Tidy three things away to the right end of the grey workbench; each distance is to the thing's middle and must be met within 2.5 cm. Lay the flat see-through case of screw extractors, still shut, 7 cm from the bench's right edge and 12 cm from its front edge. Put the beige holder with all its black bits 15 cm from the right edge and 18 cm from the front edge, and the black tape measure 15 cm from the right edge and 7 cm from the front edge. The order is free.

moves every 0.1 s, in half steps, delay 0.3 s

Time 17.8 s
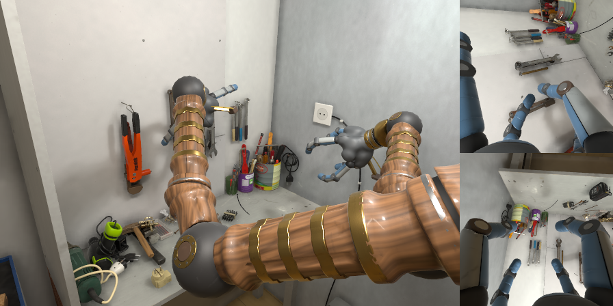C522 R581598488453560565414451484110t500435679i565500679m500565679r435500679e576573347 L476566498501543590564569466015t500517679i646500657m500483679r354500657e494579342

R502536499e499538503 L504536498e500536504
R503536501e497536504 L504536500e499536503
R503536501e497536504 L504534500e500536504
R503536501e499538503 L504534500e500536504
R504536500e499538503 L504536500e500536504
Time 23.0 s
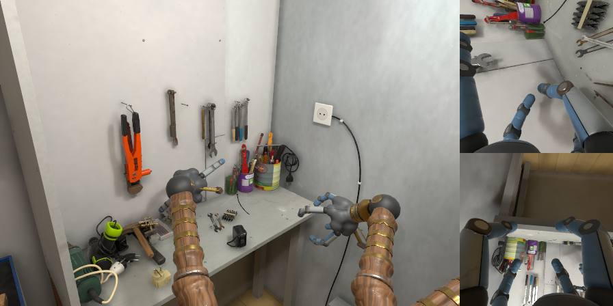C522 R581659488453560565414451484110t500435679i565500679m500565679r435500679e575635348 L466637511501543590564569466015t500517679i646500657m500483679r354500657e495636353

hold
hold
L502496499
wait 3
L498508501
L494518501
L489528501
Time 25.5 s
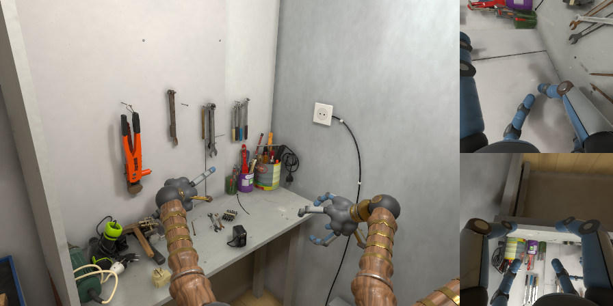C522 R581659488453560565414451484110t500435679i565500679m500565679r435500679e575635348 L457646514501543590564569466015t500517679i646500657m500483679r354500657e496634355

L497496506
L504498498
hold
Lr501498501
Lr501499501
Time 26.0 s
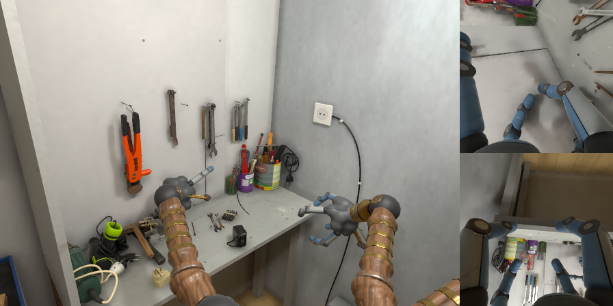C522 R581659488453560565414451484110t500435679i565500679m500565679r435500679e575635348 L455646516501544590564569466015t500517679i646500657m500483679r353502657e496632358

hold
hold
L504504498
L504512498
L507514496
L510512493
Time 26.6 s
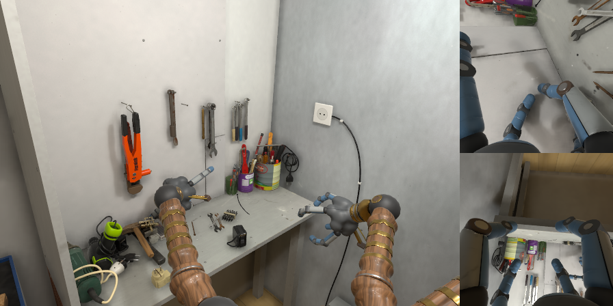C522 R581659488453560565414451484110t500435679i565500679m500565679r435500679e575635348 L455647515501543590564569466015t500517679i646500657m500483679r354500657e496633357

L512508489
L516504484r500503500
L522502477
L525502470r499504499
L533502464r498504499
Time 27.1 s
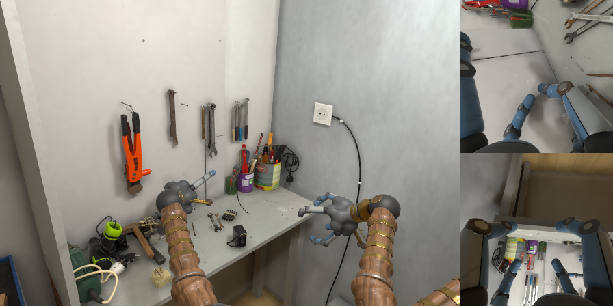C522 R581659488453560565414451484110t500435679i565500679m500565679r435500679e575635348 L457650513501543590563570466015t500517679i646500657m500483679r355497658e497636355

L537502459r498505498
L541502457r498505498e503536460
L539502458r501505501
L537502459r502504501
L535502463r500504500
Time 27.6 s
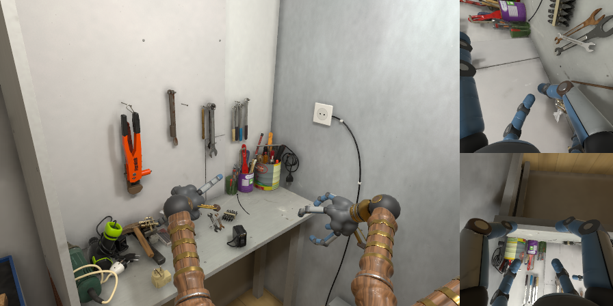C522 R581659488453560565414451484110t500435679i565500679m500565679r435500679e575635348 L464650504500543590563570466015t500517679i646500657m500483679r356499659e497645346

L527504474r498503498
L518502483r493503494
L510502490r491503491
hold
hold
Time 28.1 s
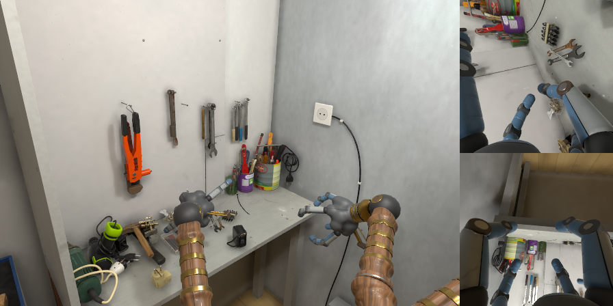C522 R581659488453560565415451484110t500435679i565500679m500565679r435500679e575635348 L472650495500543590562570466015t500517679i646500657m500483679r358500662e499653337

hold
L508500489502498495500r493503493
L515496478504498491500r493502492
L521494468507500487500
L522492461508500486500r497503496
L524490457510500485500r497503496e521536463
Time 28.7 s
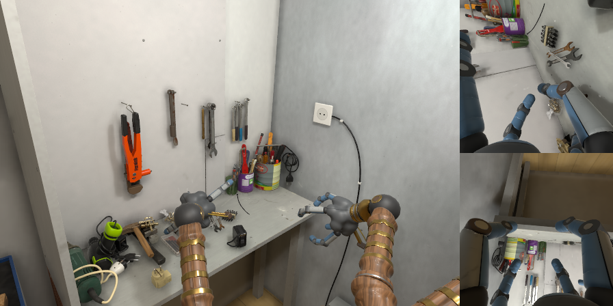C522 R581659488453560565414451484110t500435679i565500679m500565679r435500679e575635348 L474649493501543590563570466015t500517679i646500657m500483679r356500659e500655336

L527490453512500484500r497503496e525536462
L530490454511500483500r497503496e530538463
L528488455511500483500r497502495e532538467
L525486459510500485500r496501495e529534470
L522488465508500489500r494500493
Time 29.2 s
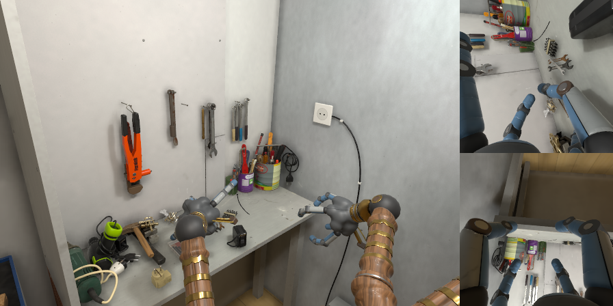C522 R581659488453560565414451484110t500435679i565500679m500565679r435500679e575635348 L479646483505535594569566472015t500517679i646500657m500483679r357501660e505664326

L517492473507500492500r492500491
L513494482r494498494
L507496492
L504496498502500499500r496498496
Lr497499497
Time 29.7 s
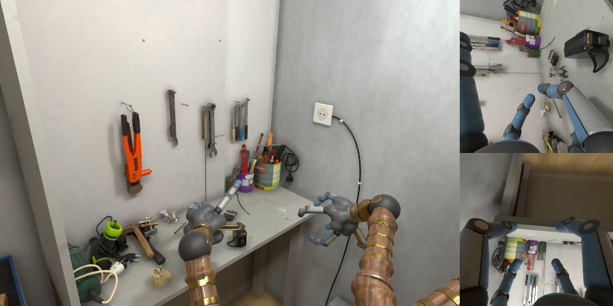C522 R581659488453560565414451484110t500435679i565500679m500565679r435500679e575635348 L485643472508526596577560478015t500517679i646500657m500483679r358502661e513673319

hold
R501496502 L502496499r497500497
R495488507497496499500 L502484499r497500497
R486476517495490498500 L501468502r497500497
R474462528491484496500e469472576 L499450503r497500497
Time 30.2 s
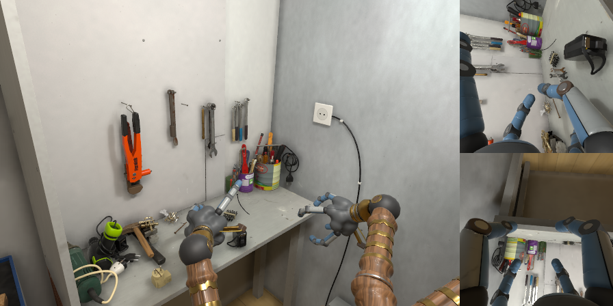C522 R581659488453560565414451484110t500435679i565500679m500565679r435500679e575635348 L486643471508525597577559478015t500517679i646500657m500483679r358500661e515674318

R463448536488480495500e463458595 L498436496r497500497
R453438539485474494500e464448609 L493430474498500501500r497500497
R447434540484470495500e467438616 L487432450496500502500r497500497
R443438533481470494500e475440605 L482450425496502505500r497500498
R439446522481472494500e482442585 L483472411495502507500r496500497
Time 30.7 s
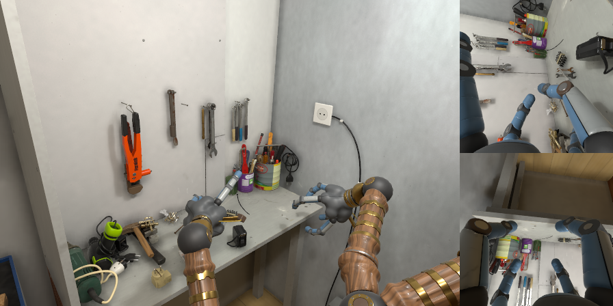C522 R574651494449566556415452478110t500435679i565500679m500565679r435500679e569630363 L485633471508525597577559478015t500517679i646500657m500483679r360500663e510670320

R429454507482480492500e485450544 L482482405495500507500
R419464494483494489500e488454511 L482484405494502506500r495500495
R410476476483508486500e489466472 L481486403494502506500r496500496
R406488460485516485500e492476452 L480486404494502506500r496500496
R408500448487518484500e495486441 L481486403494502506500
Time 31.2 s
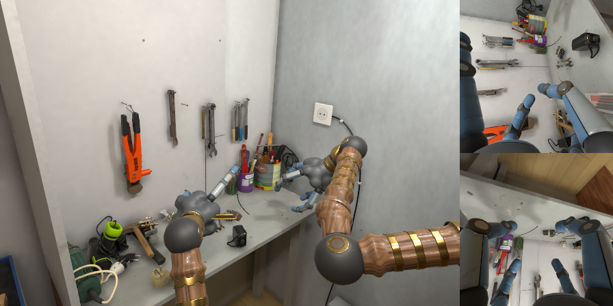C522 R557636500444577529418453466110t500435679i565500679m500565679r435500679e563613386 L480621451506529595575562476015t500517679i646500657m500483679r358500662e506668310

R411510441487518484500e498492442 L481488403494502506500
R415514439488518486500e499492453 L482488405494502506500
R416514438488518486500e500490462 L481486406494502506500
R416514438488516486500e500490470 L481486406494502506500
R416516438488516486500e498484480 L481486403494502506500
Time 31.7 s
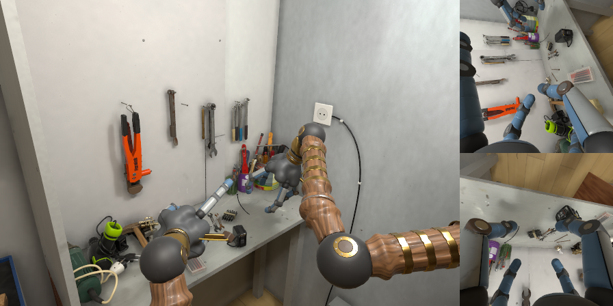C522 R531635488460589523409463484110t500435679i565500679m500565679r435500679e560606374 L474618423505534594571565473015t500517679i646500657m500483679r359500662e507669296

R415516437488516486500 L482486405493500504500
R416514438486516487500 L481486406494500506500
R416516438486516487500 L482488408494502506500e498486451
R416516441486516487500 L482486412494502506500e498484451
R419520444486516487500 L486488424496502505500e497486461
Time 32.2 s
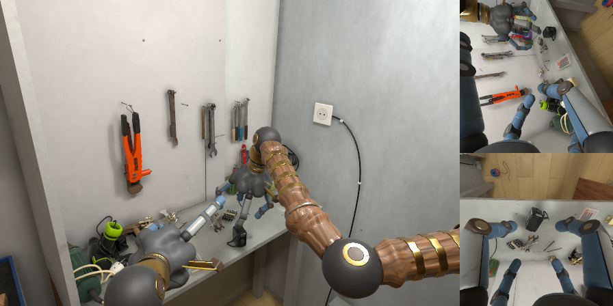C522 R507639471477596517403476504110t500435679i565500679m500565679r435500679e560603366 L468614397503538592568567470015t500517679i646500657m500483679r359500662e507669283

R424526448487516489500 L490490439495502503500e498490471
R437536459489512492500 L492492456e498492480
R448540471490506494500 L496494472e500494487
R460548481491502496500 L500496487498500501500
R469548489493498499500
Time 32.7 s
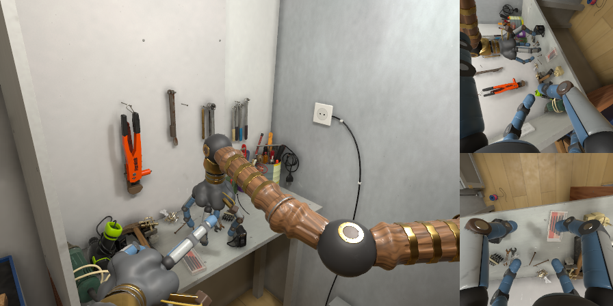C522 R484646454494600508403493523110t500435679i565500679m500565679r435500679e559595374 L463612374501542591564569467015t500517679i646500657m500483679r359500662e508666271

R478540494494498501500
R486526496496500500500
R496512500496500502500
hold
hold
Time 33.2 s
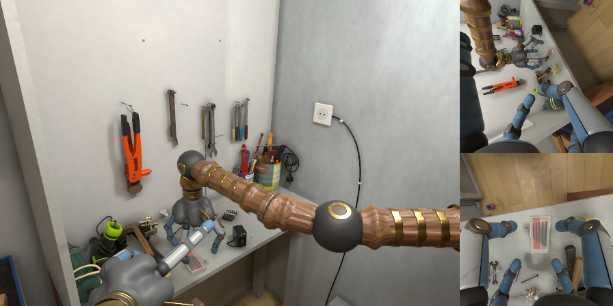C522 R473658449500600501403500525110t500435679i565500679m500565679r435500679e559594389 L462611371501544590564569466015t500517679i646500657m500483679r359500662e508665269

hold
R504500500t500502501i497500500m500497500r503500500
R504504498t500502500i496500499m500496499r504500499
R504506498t500511498i483500497m500483497r517500497
R504508498500498500500t500501500i499500500m500498500r501500500
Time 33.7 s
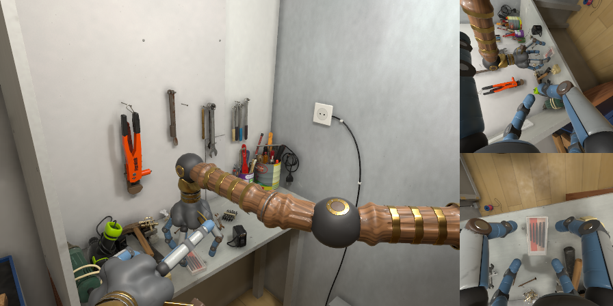C522 R472660449500600500403500525110t500435679i565500679m500565679r435500679e559594391 L462611371501544590564569466015t500517679i646500657m500483679r359500662e508665269

R504508498t500511499i486500498m500486498r514500498
R502508499t500497501i506500501m500506501r494500501
R502508499m500505501
R504508500
R504508498i504500501r496500501
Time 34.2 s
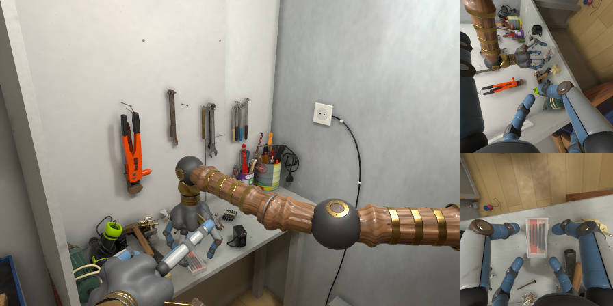C522 R472662449500600500403500525095t500441678i556500678m500555678r444500678e560595391 L462611371501544590564569466015t500517679i646500657m500483679r359500662e507665269

R504508498
R504508500
R504508500
R504508500
R504508500
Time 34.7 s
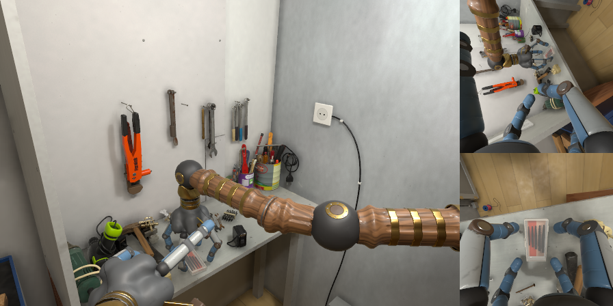C522 R472665448500600500403500524101t500439679i561500679m500560679r439500679e560597392 L462611371501544590564569466015t500517679i646500657m500483679r359500662e508665269

R504508498
R504510498
R504510498
R504508500
R504498500m500501500
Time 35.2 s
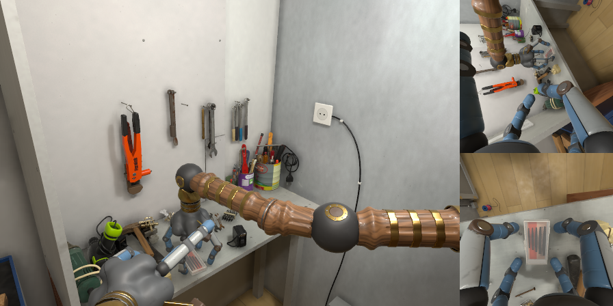C522 R472668449500600500403500525101t500439679i561500679m500560679r439500679e560598392 L462611371501544590564569466015t500517679i646500657m500483679r359500662e508665269

hold
R504498498
hold
hold
hold
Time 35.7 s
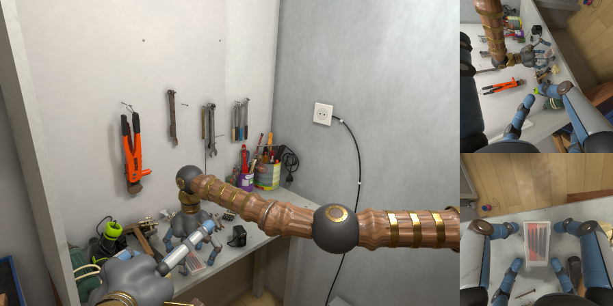C522 R472669449500600500403500525102t500439679i561500679m500560679r439500679e560599392 L462611371501544590564569466015t500517679i646500657m500483679r359500662e508665269

Rt500504500i496500500m500496500r504500500
Rt500509500i490500500m500490500r510500500
Rt500512500i488500500m500488500r512500500
Rt500512500i488500500m500488500r512500500
Rt500512500i488500500m500488500r512500500
Rt500512500i488500500m500487500r512500500
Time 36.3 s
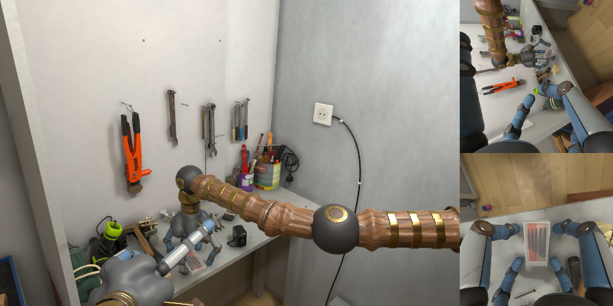C522 R472669448500600500403500525091t500445679i555500679m500555679r444500679e560599392 L462611371501544590564569466015t500517679i646500657m500483679r359500662e508665269

Rt500502499i495500498m500495498r504500498
Rt500507496i487499494m499487494r512501495
Rt500512493i479498490m499479490r519502491
Rt500514494i479497492r520502492
R504492500i481495493m497483493r518504493
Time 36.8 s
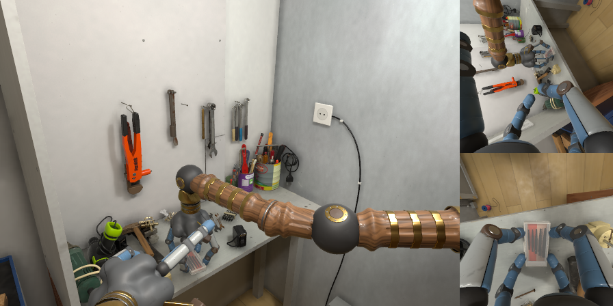C522 R472669448500600500403500524071t500455680i546502680m501546680r454499679e560599392 L462611371501544590564569466015t500517679i646500657m500483679r359500662e508665269

R504478500i482492494m494486495r515507495
R504464498i482490494m492487496r514509495
R504454498i482489493r514510495
R504450500
R504458500i482487493m491486495r514511495
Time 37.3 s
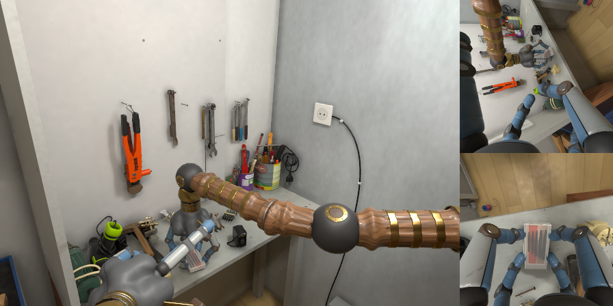C522 R472666449500600500403500525063t500457677i543505677m504540676r459495676e560598392 L462611371501544590564569466015t500517679i646500657m500483679r359500662e507665269

R504472500
R504488500i482486493m490486495r514512495
hold
Ri482484493m489486495r515513495
hold
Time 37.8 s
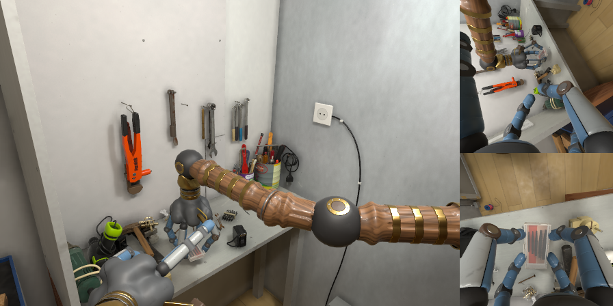C522 R472657448500600500403500525064t500457677i543504677m504541677r459496677e559594391 L462611371501544590564569466015t500517679i646500657m500483679r359500662e508665269

R504496498
Rm487486494r515514494
R504494498
hold
R504496498
Rm486486494r515515493
hold
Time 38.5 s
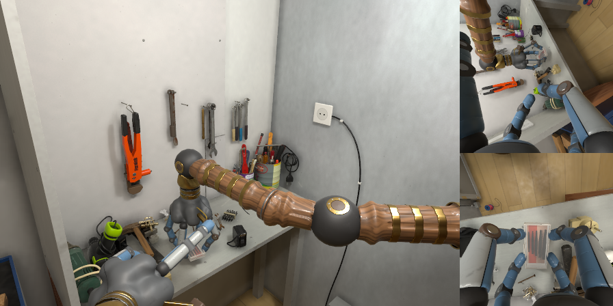C522 R472656448500600500403500525064t500457677i543504677m504541677r459497677e559593391 L462611371501544590564569466015t500517679i646500657m500483679r359500662e508665269

hold
R509488504t501511496m484485494r515515494
R517476511
R529464520
R541454533
R554456548e501488502
R566466562e503494505
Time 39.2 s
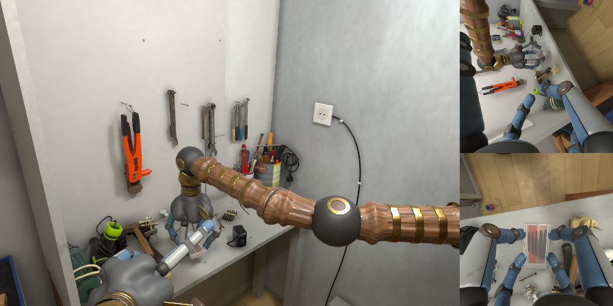C522 R473654449500600500403500524064t500457677i543504677m504541677r458497677e559593390 L462611371501544590564569466015t500517679i646500657m500483679r359500662e508665269

R575480571e502504517
R577492574e504510525
R576498577e507514530
R576498577e507510537
R576500577e508510544
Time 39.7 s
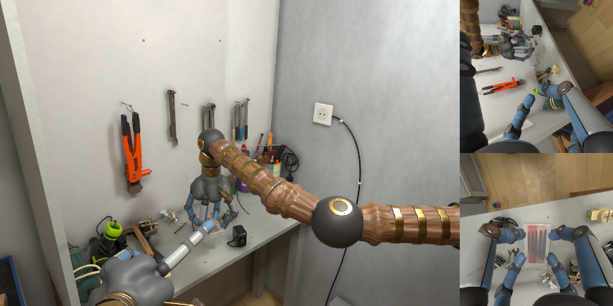C522 R488645464499600500403499524064t500457677i543504677m504541677r458497677e559592388 L462611371501544590564569466015t500517679i646500657m500483679r359500662e507665269

R575500575e510510543
R575500575502500499500e510512547
R575500575e511506549
R577502574502498499500
R577506574500496500500
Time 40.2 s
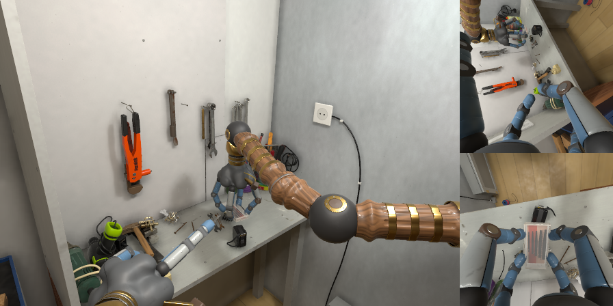C522 R508645485499600499403499524064t500457677i543504677m504541677r458497677e560595397 L462611371501544590564569466015t500517679i646500657m500483679r359500662e508665269

R577508574500494500500
R577510574502492499500e519508556
R574510573502492499500e521502559
R574510573500494500500e526506565
R576512573500494500500e529508566
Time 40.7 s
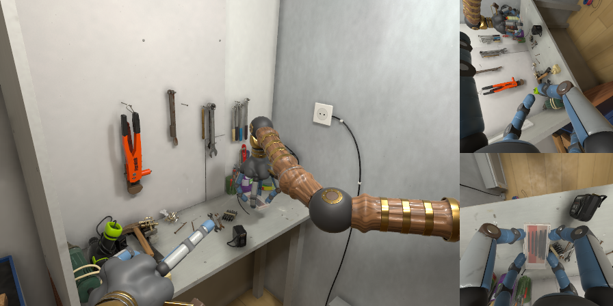C522 R529647506499600500402499521064t500457677i543504677m504541677r458497677e564598411 L462611371501544590564569466015t500517679i646500657m500483679r359500662e508665269

R576512573502492499500e530504563
R576512573502492499500t501511496e533500564
R576514573501494502500t501511496
R572518570501494502500t501511496
R569526567502494499500t501511496
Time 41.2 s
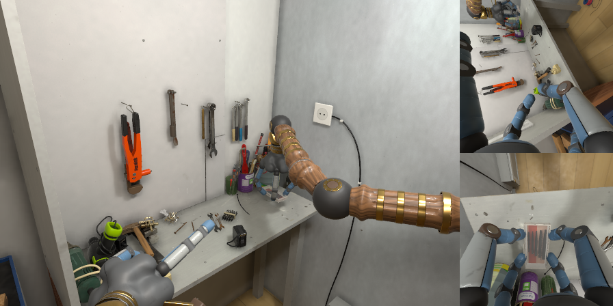C522 R550650527500600500401500514064t500457677i543504677m504541677r458497677e571599427 L462611371501544590564569466015t500517679i646500657m500483679r359500662e508665269

R556540552502496499500t501511496
R538552532t501511496e524518528
R521548514t501511496
R510536506t501511496
R505530502t501511496
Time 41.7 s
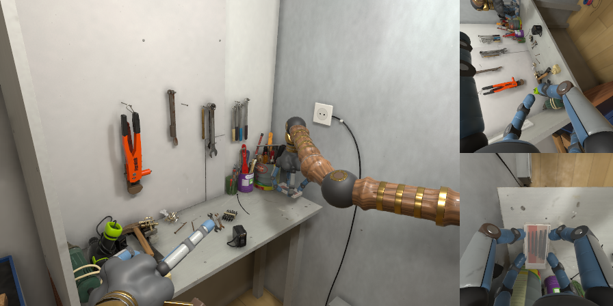C522 R568658546500600499400500508064t500457677i543504677m504541677r458497677e582602444 L462611371501544590564569466015t500517679i646500657m500483679r359500662e508665269

R504526500t501511496
R502516499t501511496
R502504499t501511496
Rt501511496
Rt501511496
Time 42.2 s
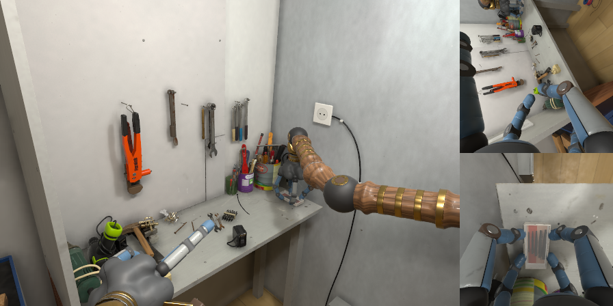C522 R571669548500600500400500508064t500457677i543504677m504541677r458497677e584607445 L462611371501544590564569466015t500517679i646500657m500483679r359500662e508665269

Rt501510497i483491494m491486495r515509495
Rt501505499i493496498m496494498r506504498
Rt500499500i500500501m500501500r500501500
Ri501499500r499501500
Rt500498500i502499500m499502500r498501500
Rt500498500i503499500m499502500r498501500
Rt500496500i504499500m499504500r496501500
